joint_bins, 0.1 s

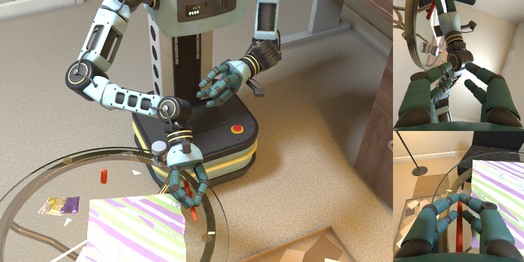R joints 43 44 -44 96 15 -61 144, 673 -289 638, 83 -15 -53, -18 -98 -1, 0, tips 19 -6 131, 19 7 131, -19 14 131, -19 -9 131. L joints 15 -7 -30 112 -128 54 -22, 458 -155 753, 33 -94 -5, 27 5 96, 23, tips 19 19 131, 19 -20 131, -19 -20 131, -19 19 131. Torso joints 367. Camera 1339 -566 1550, -66 29 -69, 40 92 0

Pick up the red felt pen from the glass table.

130 131 133 128 145 130 123 0 128 128 128 128 129 127 128 128 128 128 128 128 127 127 128 129 125 127 129 53 128 128 128 128 128 128 128 128 128 128 128 128 128
